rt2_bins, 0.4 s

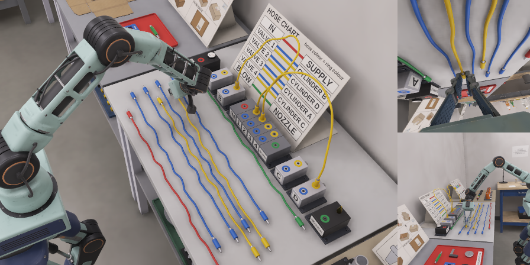R 572 283 40, 0 68 -74, -100 -5 -5, 12. Base. Camera 149 -757 1121, 29 58 -76, 90 -44 0

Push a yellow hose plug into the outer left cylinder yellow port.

0 139 128 153 93 99 164 255 128 128 128
